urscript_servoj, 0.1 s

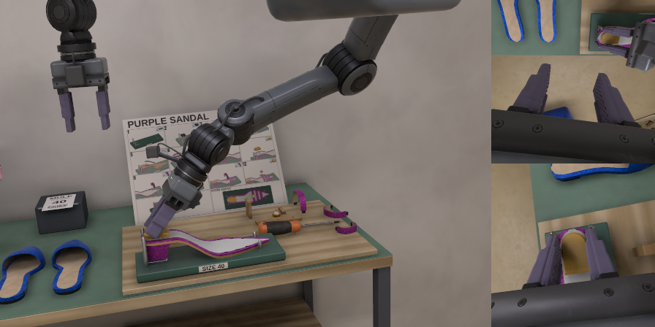R joints 35 18 -78 82 -21 -32 -128, 452 94 106, 36 53 -77, 82 -58 -1, 33. L joints 104 30 -117 96 -69 9 -70, 509 175 335, 1 -1 -100, -71 -71 0, 56. Torso joints 664. Base. Camera -415 716 504, 67 -70 -25, -74 -67 -7
servoj([0.6113, 0.3128, -1.3573, 1.4365, -0.3696, -0.5622, -2.2410]) # right
rq_move(166) # right
servoj([1.8072, 0.5245, -2.0384, 1.6813, -1.1960, 0.1613, -1.2173]) # left
rq_move(103) # left
set_torso([0.664])
set_base([0.000, 0.000, 0.0000])

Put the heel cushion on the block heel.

servoj([0.6110, 0.3130, -1.3574, 1.4369, -0.3683, -0.5619, -2.2418]) # right
rq_move(137) # right
